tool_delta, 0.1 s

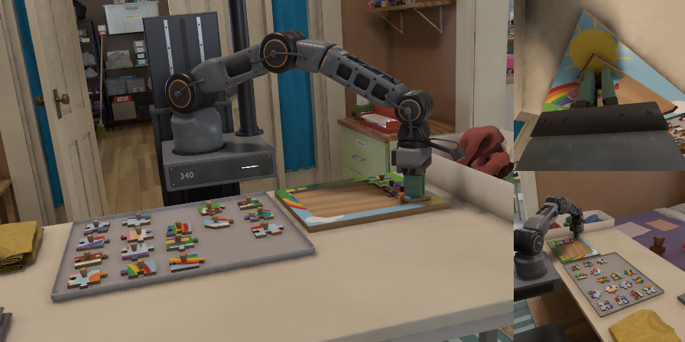R 325 386 1144, 0 100 0, -53 0 -85, 11. Base. Camera 424, -2 26 96, 100 9 0

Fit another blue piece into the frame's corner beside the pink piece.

R500500503500500501489 B500500500
